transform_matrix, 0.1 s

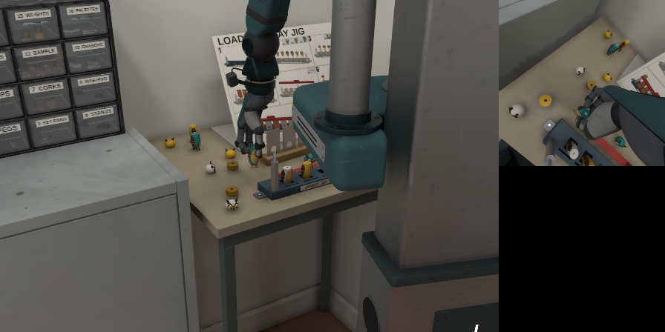R 367 208 73, -54 -19 -82, 77 28 -57, 8, tips 18 53 117, 24 78 98, 5 75 105. Base. Camera -708 412 551, 90 -15 -42, -17 -98 -2
matrix: -0.337 0.773 -0.537 0.367 0.941 0.282 -0.186 0.208 0.008 -0.568 -0.823 0.073; gripper: 0.008; thumb: 0.018 0.053 0.117; index: 0.024 0.078 0.098; middle: 0.005 0.075 0.105
base: 0.000 0.000 0.000

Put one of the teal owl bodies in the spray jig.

matrix: -0.451 0.752 -0.481 0.361 0.893 0.378 -0.245 0.155 -0.003 -0.540 -0.842 0.087; gripper: 0.000; thumb: 0.019 0.062 0.112; index: 0.024 0.076 0.098; middle: 0.005 0.074 0.105
